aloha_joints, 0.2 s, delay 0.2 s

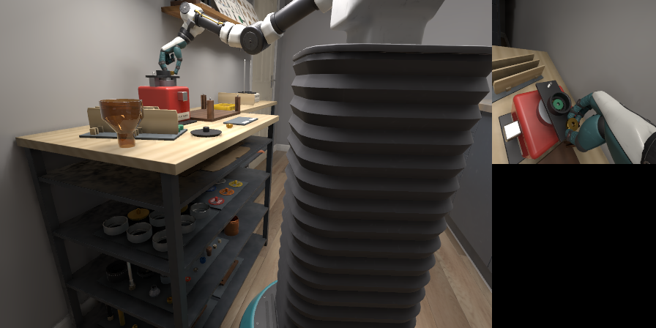R joints 53 35 58 43 -83 -29, 600 -496 1051, 0 3 -100, 97 23 1, 17, tips 14 31 124, 23 62 125, 5 63 125, -10 43 56, -22 42 51. Torso joints 417. Base. Camera 256 624 1025, 2 -95 -32, -100 -3 2
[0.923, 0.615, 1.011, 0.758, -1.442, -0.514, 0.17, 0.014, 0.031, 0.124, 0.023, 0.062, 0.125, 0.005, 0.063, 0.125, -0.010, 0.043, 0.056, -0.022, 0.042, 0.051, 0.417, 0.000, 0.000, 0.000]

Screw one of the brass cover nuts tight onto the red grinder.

[0.840, 0.596, 1.140, 0.620, -1.408, -0.226, 0.01, 0.017, 0.056, 0.114, 0.021, 0.048, 0.120, 0.006, 0.051, 0.119, -0.011, 0.043, 0.055, -0.021, 0.041, 0.051, 0.417, 0.000, 0.000, -0.001]
